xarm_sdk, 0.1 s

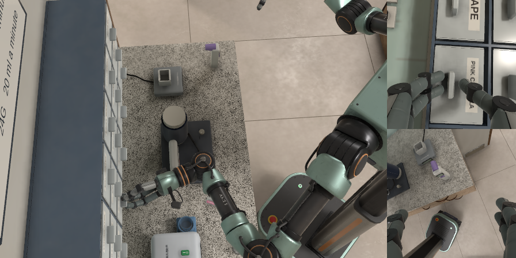R 652 -252 1207, 16 40 -90, 43 -85 -30, 126, tips 0 -75 146, 12 74 147, -12 74 147. L 451 646 1299, 41 91 1, -1 0 100, 21, tips 0 19 146, 12 -19 146, -12 -19 146. Camera 70 791 2542, 28 -31 -91, -75 -66 -1
right.set_servo_cartesian([651.6, -251.7, 1206.8, -161.3, -18.0, 21.1])
right.set_gripper_position(850)
right.move_thumb(0.0, -74.9, 145.6)
right.move_index(11.5, 73.6, 146.7)
right.move_middle(-11.5, 73.6, 146.7)
left.set_servo_cartesian([450.6, 646.4, 1298.7, 89.7, 0.4, 156.1])
left.set_gripper_position(141)
left.move_thumb(0.0, 19.4, 145.6)
left.move_index(11.5, -18.5, 146.4)
left.move_middle(-11.5, -18.6, 146.3)

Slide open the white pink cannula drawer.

right.set_servo_cartesian([651.5, -251.7, 1206.9, -161.3, -18.0, 21.1])
left.set_servo_cartesian([451.1, 646.4, 1298.5, 89.6, 0.4, 156.1])
left.set_gripper_position(89)
left.move_thumb(0.0, 14.3, 145.2)
left.move_index(11.5, -14.5, 146.3)
left.move_middle(-11.5, -14.6, 146.3)
